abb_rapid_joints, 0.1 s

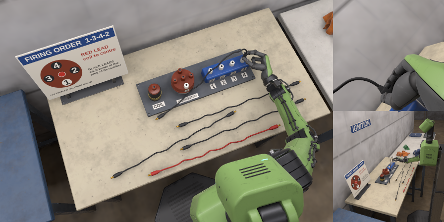R joints 0 40 55 35 124, 534 -472 105, 80 60 -6, 60 -79 9, 9, tips 17 35 124, 19 59 125, 8 59 125, -10 42 57. Torso joints 849. Base. Camera 140 136 1242, 28 -15 -95, -47 -88 0
MoveAbsJ [0.0,40.2,55.5,34.7,124.2], vmax, fine, tool0;
g_MoveTo 9.2;
Set_thumb [16.6,34.7,123.6];
Set_index [18.6,59.0,125.4];
Set_middle [7.7,58.7,124.8];
Set_ring [-9.9,41.9,56.9];
Set_torso [849.4];
Set_base [0.0,0.0,0.0];

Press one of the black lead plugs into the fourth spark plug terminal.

MoveAbsJ [0.9,39.0,52.8,35.6,122.8], vmax, fine, tool0;
g_MoveTo 0.0;
Set_thumb [19.6,71.7,103.6];
Set_index [19.5,37.6,116.2];
Set_middle [5.2,40.3,115.2];
Set_ring [-9.9,42.9,55.8];
